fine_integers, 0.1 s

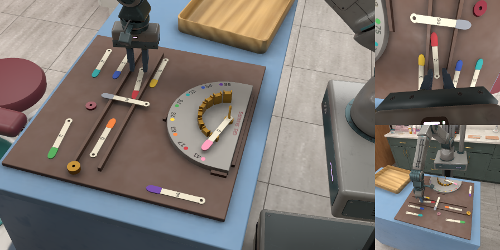R 648 -134 924, -1 0 -100, 100 7 -1, 23. Camera 401 770 1657, 9 -69 -71, -99 -14 2
64785,-13381,92367,-21444,-22916,90,2300

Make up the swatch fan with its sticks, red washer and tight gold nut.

64797,-13021,91455,-21643,-22727,91,2300
